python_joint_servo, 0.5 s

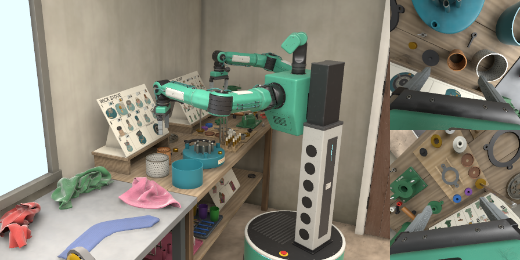R joints 103 6 -85 80 -79 98 -104, 572 80 1043, 0 0 -100, 0 100 0, 110. L joints 65 107 -62 104 98 -92 38, 353 667 965, 0 0 -100, -63 78 0, 110. Torso joints 548. Base. Camera -1226 1819 1570, 72 -62 -30, -65 -76 0
right.servo_j([1.793, 0.105, -1.486, 1.402, -1.370, 1.711, -1.821])
right.gripper.move(0.110)
left.servo_j([1.141, 1.872, -1.085, 1.818, 1.710, -1.610, 0.658])
left.gripper.move(0.110)
torso.move(0.548)
base.move(0.000, 0.000, 0.000)

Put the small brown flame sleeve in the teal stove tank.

right.servo_j([1.793, 0.105, -1.486, 1.401, -1.370, 1.712, -1.821])
left.servo_j([1.161, 1.874, -1.115, 1.807, 1.699, -1.608, 0.655])
